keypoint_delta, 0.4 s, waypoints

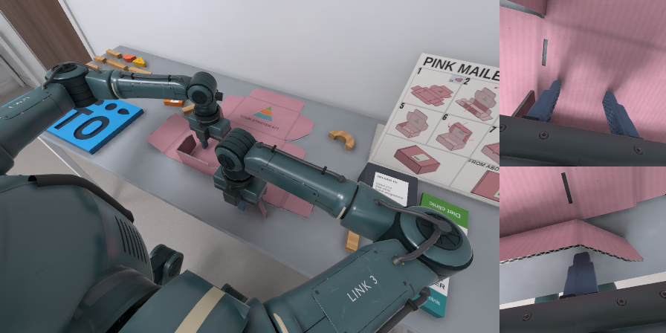R -26 513 269, 1 100 0, 88 -1 -48, 0. L -116 521 467, 0 100 -1, 88 0 -48, 60. Base. Camera 1303, -1 80 61, 100 1 0

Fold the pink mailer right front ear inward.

R506502493497500503505500498 L501516495500500502499498501 B500500500
